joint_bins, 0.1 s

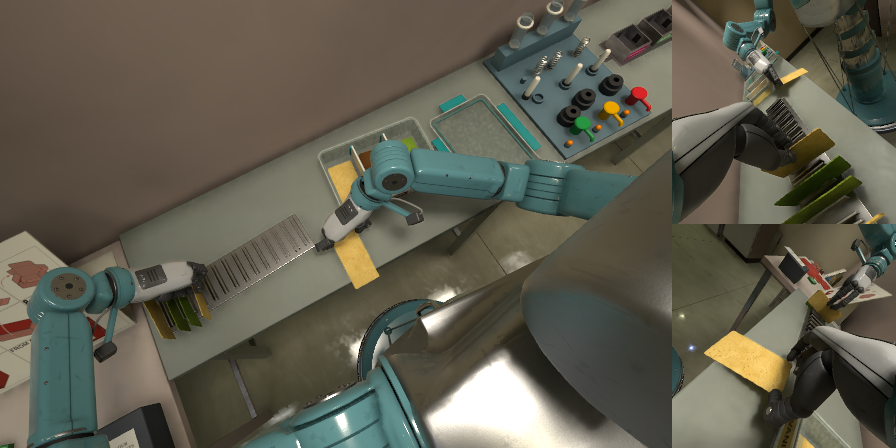R joints 43 0 -61 90 50 -73 -30, 355 129 29, 0 0 -100, -9 100 0, 33, tips 15 14 109, 16 79 109, 6 44 69. L joints 8 75 -10 90 114 -76 -87, 369 437 85, 1 -3 -100, -14 99 -3, 0, tips 15 -40 125, 21 -53 126, 4 -55 125. Torso joints 310. Base. Camera 134 204 786, 32 -9 -94, -40 -91 -5

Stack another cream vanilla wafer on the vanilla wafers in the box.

134 128 132 133 132 119 133 47 128 128 128 128 128 128 128 128 126 115 128 134 138 138 138 128 0 128 128 128 128 128 128 128 128 128 128 128 128 128
